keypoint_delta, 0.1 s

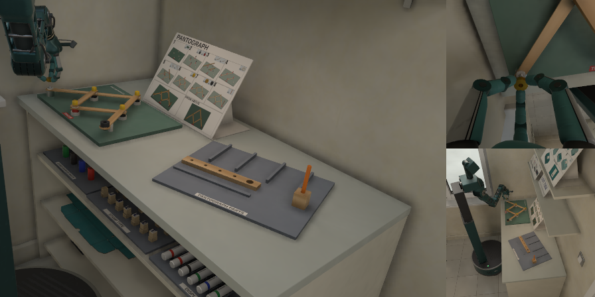R -582 527 1556, 0 100 1, 4 1 -100, 21, tips 0 -18 152, 16 9 152, -16 9 152. Base. Camera 1393, 5 43 90, 99 -12 0

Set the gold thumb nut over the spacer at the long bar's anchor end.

R501502500501500485500500515t500508496i489494495m509494496 B500500500
